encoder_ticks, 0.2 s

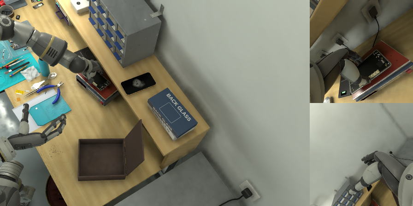R joints 94 18 -52 126 -144 67 -35, 469 141 635, 5 100 0, 100 -5 -3, 81, tips 13 -10 103, 18 89 104, 3 90 105, -11 90 102, -24 88 86. L joints 41 84 -59 86 43 -49 86, 477 622 101, 0 0 -100, -52 -85 0, 50, tips 13 -8 105, 18 -70 106, 3 -72 106, -11 -65 102, -23 -67 92. Torso joints 248. Camera 705 -232 1466, 4 50 -86, 97 19 16
3115,2256,1459,3487,405,2805,1648,81,13,-10,103,18,89,104,3,90,105,-11,90,102,-24,88,86,2510,3006,1371,3029,2534,1491,3029,50,13,-8,105,18,-70,106,3,-72,106,-11,-65,102,-23,-67,92,248

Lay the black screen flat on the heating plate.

3115,2256,1459,3486,405,2805,1648,81,13,-10,103,18,89,104,3,90,105,-11,90,102,-24,88,86,2516,2983,1374,2996,2535,1492,3014,35,13,-21,104,18,-65,105,3,-66,105,-11,-65,102,-23,-67,92,248
